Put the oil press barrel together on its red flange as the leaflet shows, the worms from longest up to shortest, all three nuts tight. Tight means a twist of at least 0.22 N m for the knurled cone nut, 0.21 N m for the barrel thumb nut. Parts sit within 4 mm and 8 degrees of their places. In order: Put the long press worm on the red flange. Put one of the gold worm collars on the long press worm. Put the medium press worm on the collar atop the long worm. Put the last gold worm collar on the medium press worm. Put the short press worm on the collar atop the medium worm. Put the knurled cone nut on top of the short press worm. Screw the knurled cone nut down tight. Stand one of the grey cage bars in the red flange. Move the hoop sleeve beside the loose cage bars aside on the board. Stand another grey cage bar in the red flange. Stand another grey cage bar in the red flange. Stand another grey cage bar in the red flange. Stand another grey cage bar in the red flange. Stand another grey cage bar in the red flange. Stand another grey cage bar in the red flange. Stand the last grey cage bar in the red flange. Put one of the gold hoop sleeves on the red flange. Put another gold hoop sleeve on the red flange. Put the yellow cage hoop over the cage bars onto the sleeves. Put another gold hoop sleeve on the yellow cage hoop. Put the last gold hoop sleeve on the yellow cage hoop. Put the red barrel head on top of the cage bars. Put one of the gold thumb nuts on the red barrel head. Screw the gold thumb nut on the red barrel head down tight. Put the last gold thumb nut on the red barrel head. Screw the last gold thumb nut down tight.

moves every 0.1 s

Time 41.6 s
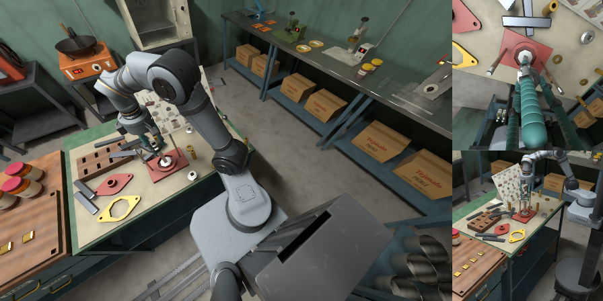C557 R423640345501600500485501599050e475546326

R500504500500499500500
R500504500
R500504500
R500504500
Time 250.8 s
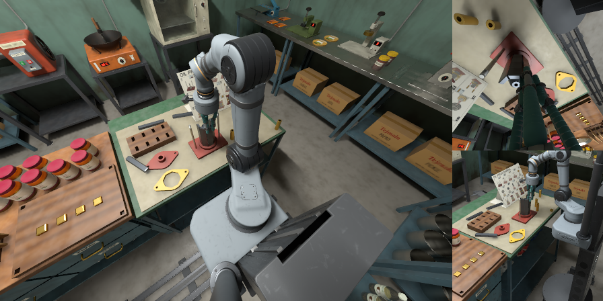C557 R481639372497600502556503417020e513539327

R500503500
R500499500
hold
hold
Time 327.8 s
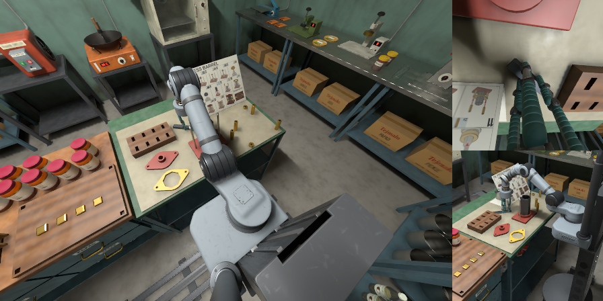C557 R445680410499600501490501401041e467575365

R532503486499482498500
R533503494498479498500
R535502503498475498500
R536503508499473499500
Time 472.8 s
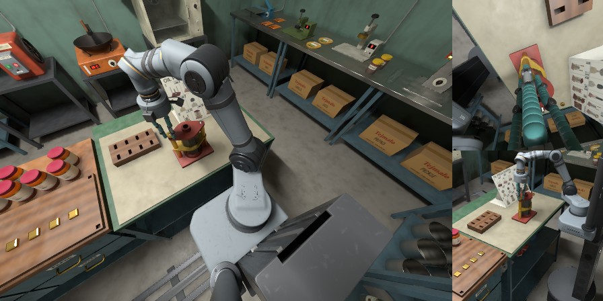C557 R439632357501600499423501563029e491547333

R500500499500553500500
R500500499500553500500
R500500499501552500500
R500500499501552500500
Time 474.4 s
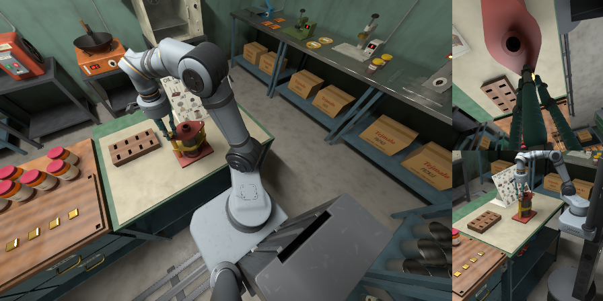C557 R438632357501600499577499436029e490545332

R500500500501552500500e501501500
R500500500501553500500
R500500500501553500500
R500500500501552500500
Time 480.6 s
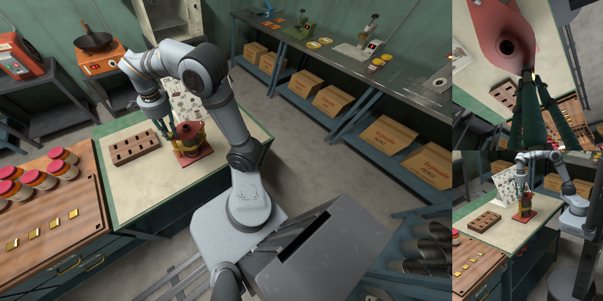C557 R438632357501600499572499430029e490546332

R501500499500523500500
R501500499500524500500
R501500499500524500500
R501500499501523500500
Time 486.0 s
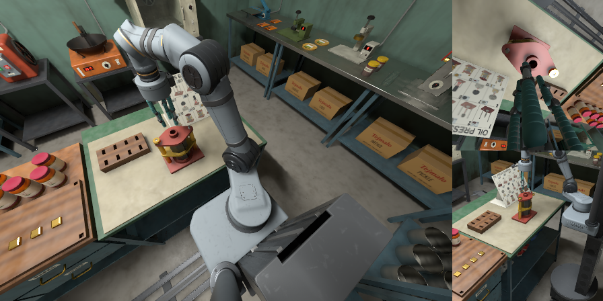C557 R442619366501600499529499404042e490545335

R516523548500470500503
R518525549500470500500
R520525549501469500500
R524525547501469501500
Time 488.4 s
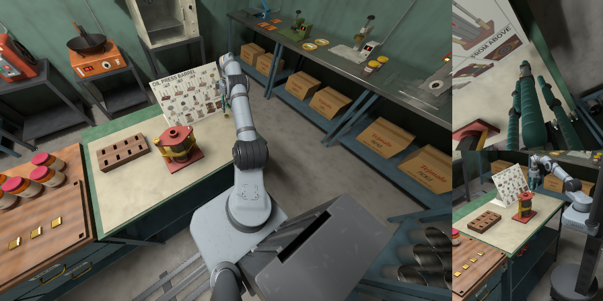C557 R503671445500600500572500569048e512592387

hold
hold
R500500500500500500503
R499501499
R498504494
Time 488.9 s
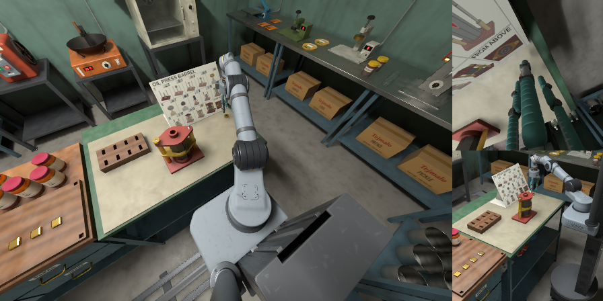C557 R503671445500600500572500569051e512591387

R497507489500500499500
R496511486e504489491
R495514486e504493493
R498515491
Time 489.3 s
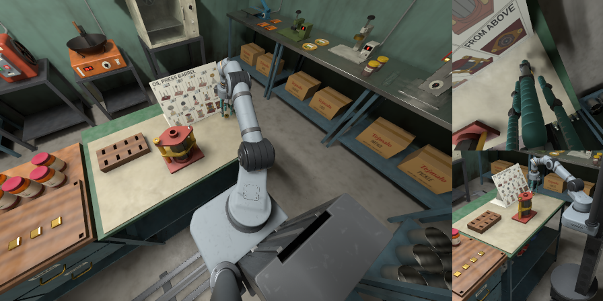C557 R501676440501600500572499569051e513587384

R499513497
R500511500
R500507501
hold
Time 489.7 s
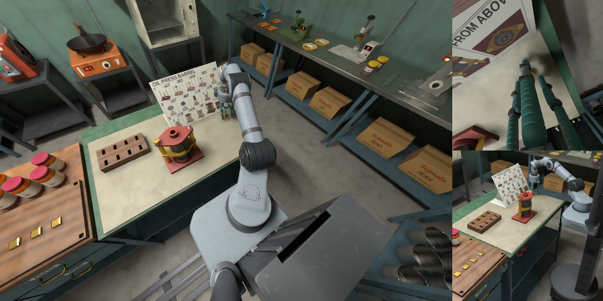C557 R501681439501600500572499569051e513588384

hold
R500500500500500500469
hold
hold
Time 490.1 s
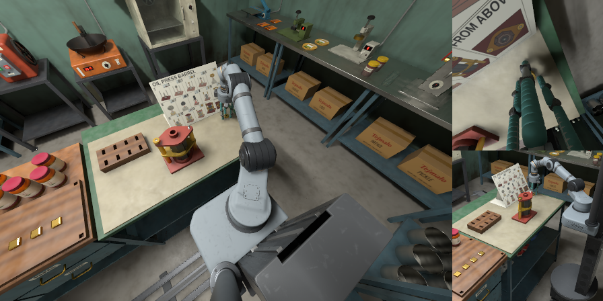C557 R501681439501600500572499569044e513588385

hold
hold
hold
hold
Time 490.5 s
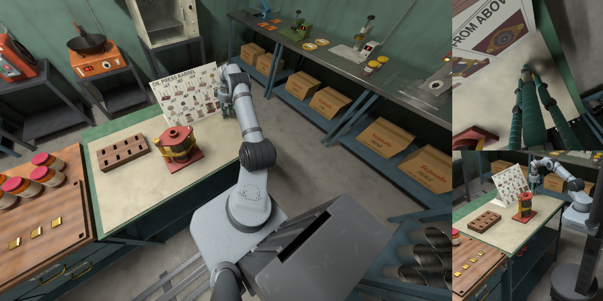C557 R501681439501600500572499569030e513588385

hold
hold
hold
R500491499500500501500
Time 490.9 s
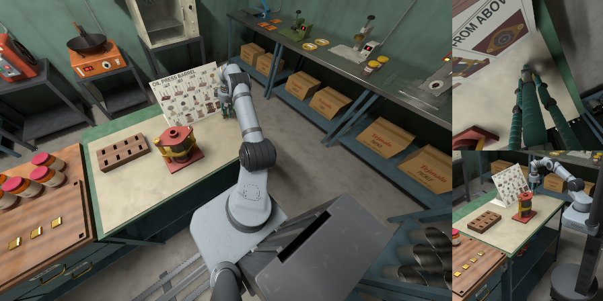C557 R501681439501600500572499569029e513588385

R500480499500499501500
R499466496500497501500
R495458491500493500500
R488459482499482499500
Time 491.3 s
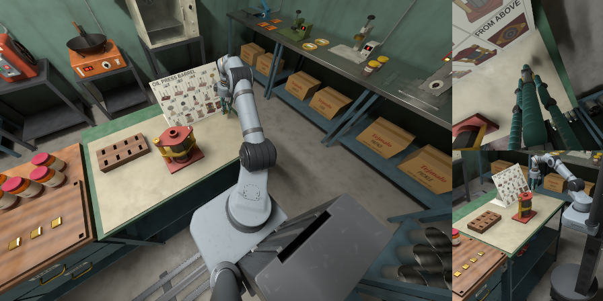C557 R500668438499600501569500573029e514580381

R481465471499471499500
R475469463499464499500
R472470457499461500500
R471470455499461500500
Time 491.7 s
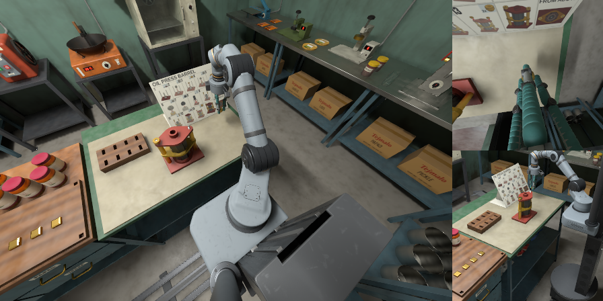C557 R492655425500600501533499595029e512564369

R471470455499462499500
R470470454498461499500
R469471454498461499500e493482470
R469471455499461499500
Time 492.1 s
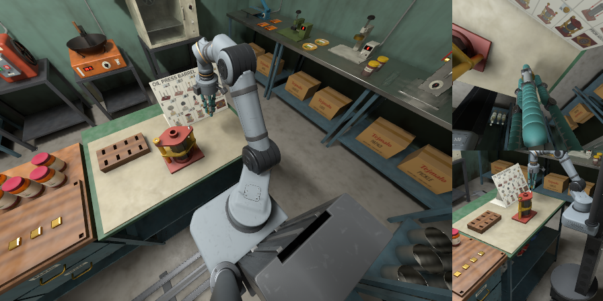C557 R478641403500600501469499595029e509553354

R470470455499461500500
R470470455499462500500
R469471455499462499500
R470473456499460499500
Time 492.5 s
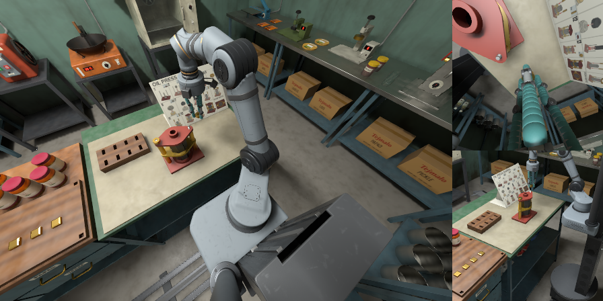C557 R466628384499600500422499563029e507547342

R472476459499461499500
R476484465499468499500
R481493473499476500500
R488504483499487500500
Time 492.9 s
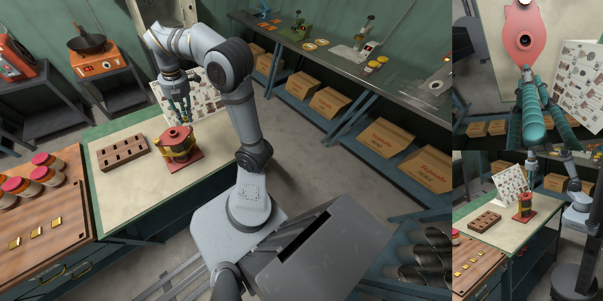C557 R456620369500600500402500520029e504544335

R495510491
R498509497
hold
hold
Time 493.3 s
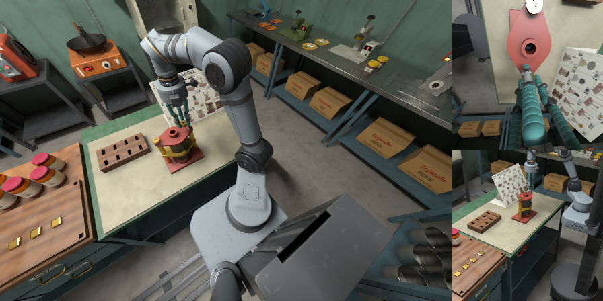C557 R454624367500600499401500516029e503544334

hold
hold
R500500500
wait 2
R504503504500499500500
R508506508
R509507508
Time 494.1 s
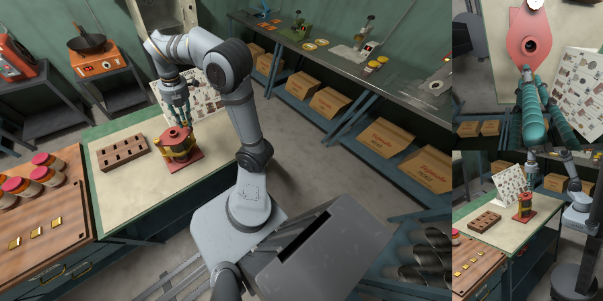C557 R456625368500600499401500515029e504544335

R506507505500500501500
R503505502
hold
hold
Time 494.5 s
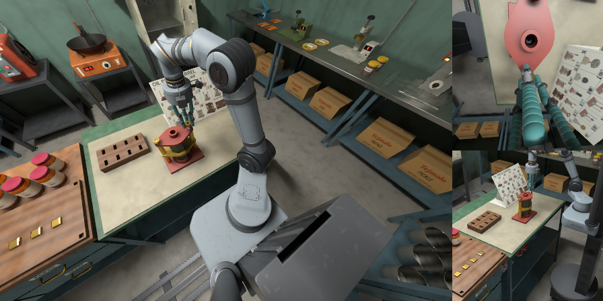C557 R457627370499600499401499515029e505544335

hold
R500501500
R499504500
R499506500
R500506500
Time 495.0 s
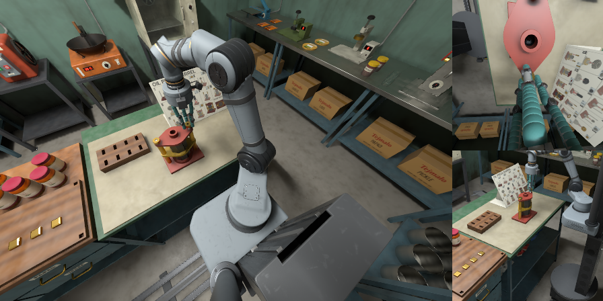C557 R457629370499600499401500515029e505545335

R500505500
R500504500
R499505500
R498505500
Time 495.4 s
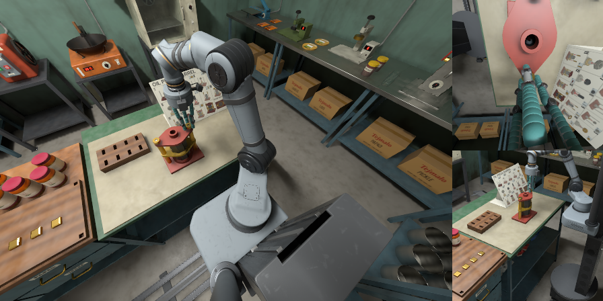C557 R457631370499600499401500516029e504545336

R500500500
R499500500
hold
hold
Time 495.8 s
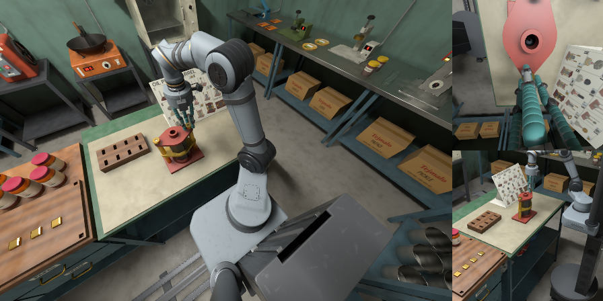C557 R457631370500600499401500516029e504545336

hold
hold
R499500500500513500500
R499500500500527500500
R499500500499539500500
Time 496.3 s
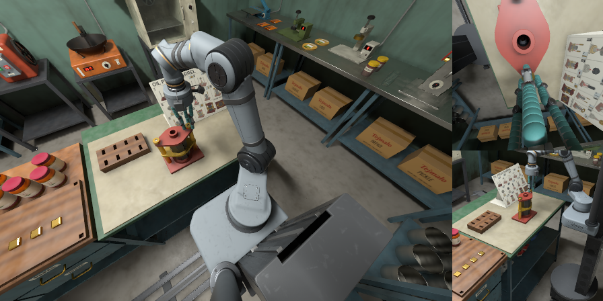C557 R457631370500600499409500541029e504545336

R499500499499547500500
R499500499499551500500
R499500499499551500500
R498500499499551501500
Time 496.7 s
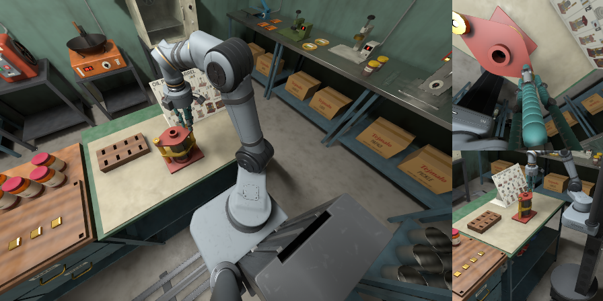C557 R457631370500600500461500592029e504544335

R498500499499552501500
R498500499499552501500
R498500499499552501500
R498500499499551501500
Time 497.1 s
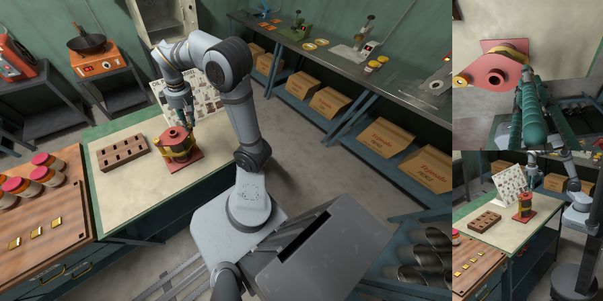C557 R457631370500600500527500596029e503544335

R498500499499551501500e501502502
R498500499499552501500
R498500500499552501500
R498500500499551501500
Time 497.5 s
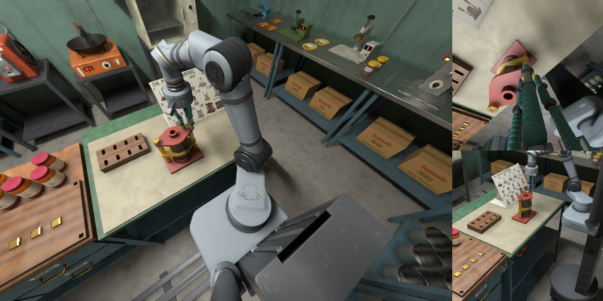C557 R457631370500600499591500542029e503544335

R498500500500551501500
R498500500500552501500
R498500500500552501500
R498500500500551501500
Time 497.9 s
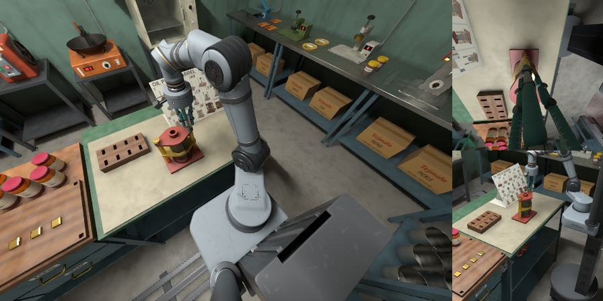C557 R457631370500600499595500467029e503543335

R498500500500551501500
R498500500500552501500
R498500500500552501500
R498500500500551501500e501501501
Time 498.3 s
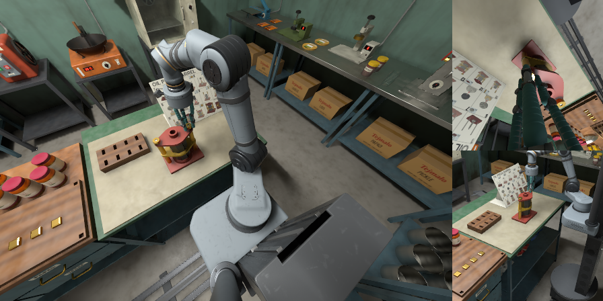C557 R457631370500600499545499411029e502543334

R498500500500551501500
R498500500500552501500
R498500500500552501500
R499500500500551501500
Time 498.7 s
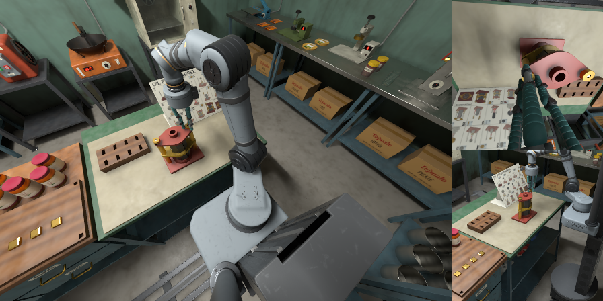C557 R457631370500600499471499404029e502543334

R499500500499549501500
R499500500499543501500
R499500500500533500500
R499500500500518500500
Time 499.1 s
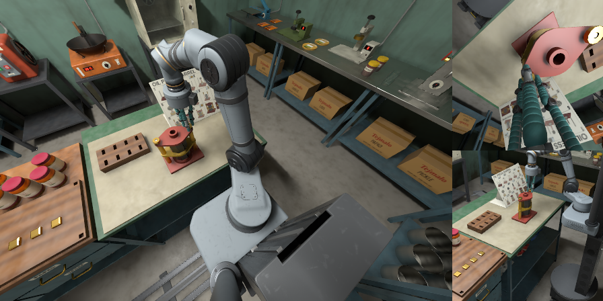C557 R457631370500600499424499435029e501542333

R499500500500506501500
hold
hold
R499500500500500500514
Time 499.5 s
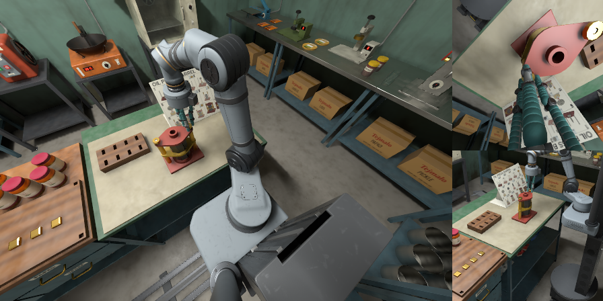C557 R457631370500600499422499437029e501542333

R499500500500500500511
hold
hold
hold
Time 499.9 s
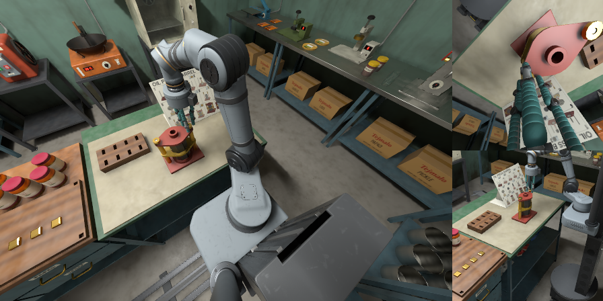C557 R457631370500600499422499437040e501542333

R500500500500498500500
R500500500500494500500
R500500500500485500500
R500500500500474500500
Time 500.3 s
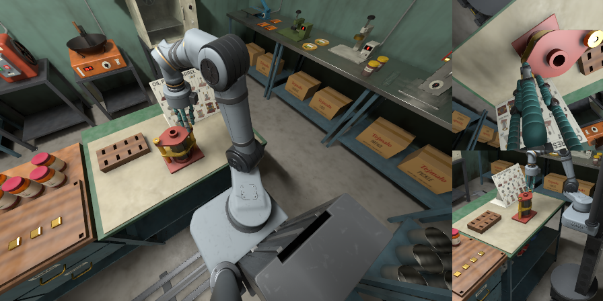C557 R457631370500600499433499425040e501542333

R500500500500461500500
R500500500500452500500
R500500500500449500500
R500500501500449500500
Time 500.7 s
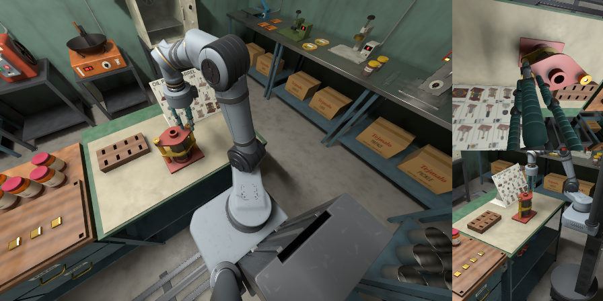C557 R457631370500600499488499401040e501542334

R500500500500449501500
R500500500500449501500
R501500500501448500500e504503503
R500500500501448500500
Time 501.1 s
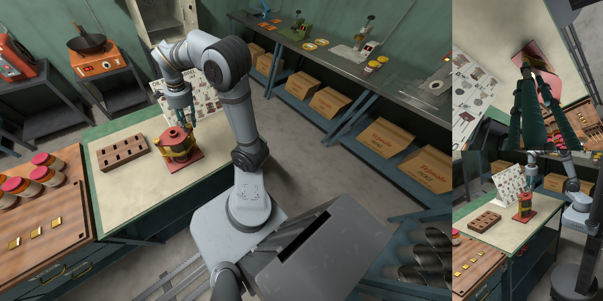C557 R457631370500600499569500427040e502543335

R500500500500449500500
R499500500500449500500
R500500500500449500500
R501500500500449500500
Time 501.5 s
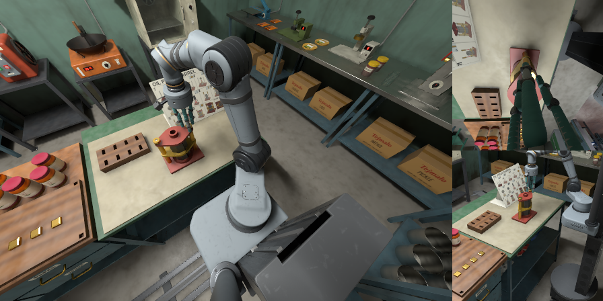C557 R457631370500600499600500496040e503544335

R500500500500448500500
R499500500500448500500
R499500500500449500500
R500500500500449500500
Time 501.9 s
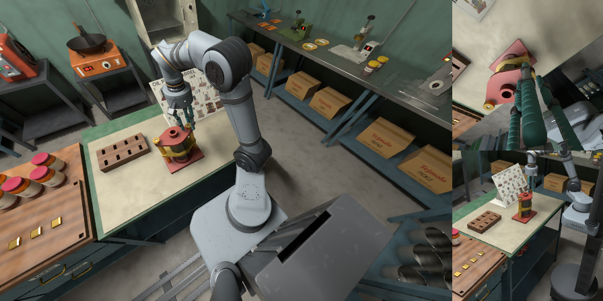C557 R457631370500600499574501567040e503544335

R501500500500448500500
R500500500500448500500
R500500500500449500500
R500500500500449500500
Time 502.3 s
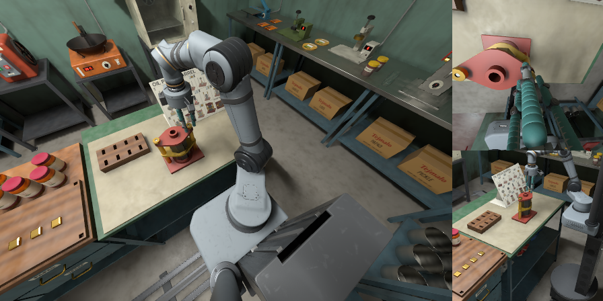C557 R457631370500600499506501600040e503544335

R500500500501449500500
R500500500501448500500
R500500500500448500500
R500500500500449500500
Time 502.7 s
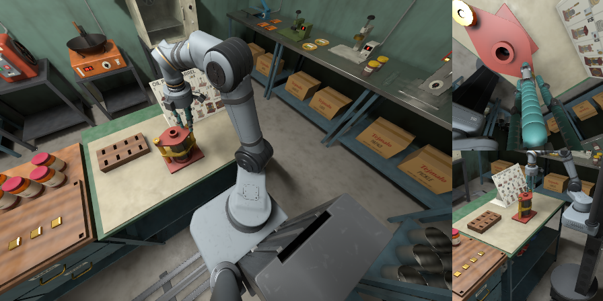C557 R457631370500600499442500581040e503544335

R500500500500449500500
R500500500500449500500
R500500500501449500500
R500500500501450500500
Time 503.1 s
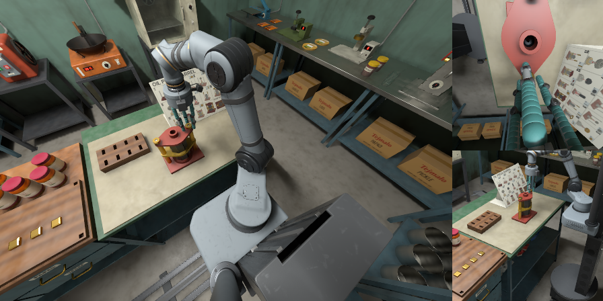C557 R457631370499600499400499508040e504544335

R500500500500457500500
R500500500500467500500
R500500500500481500500
hold
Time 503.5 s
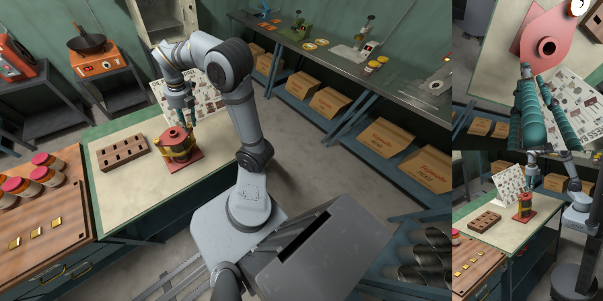C557 R457631370499600499405499468040e504544336

hold
R500500500500501500480
hold
hold
